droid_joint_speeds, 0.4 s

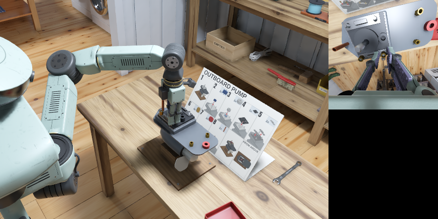R joints -62 114 76 104 63 97 -35, 675 32 262, 0 0 -100, -22 -98 0, 19. Torso joints 618. Base. Camera 112 -639 1008, 48 61 -63, 79 -61 0

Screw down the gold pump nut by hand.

[0.01, -0.03, -0.02, 0.01, 0.03, 0.02, -1.30, 0.93, 0.001, 0.000, 0.000, 0.000]
